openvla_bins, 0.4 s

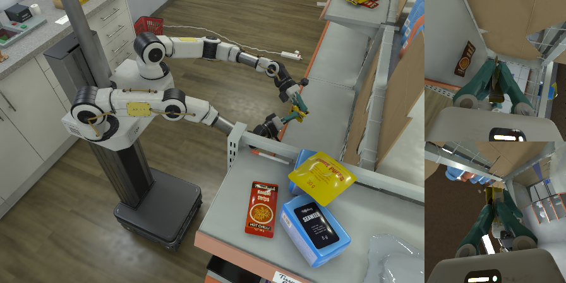R 308 -98 1089, 87 -49 7, 6 23 97, 1. L 346 -123 1102, 49 84 -24, -3 -25 -97, 1. Camera 961, -4 -63 -77

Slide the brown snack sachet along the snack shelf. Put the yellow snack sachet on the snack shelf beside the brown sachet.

128 128 128 128 128 128 0 137 119 115 147 158 119 0
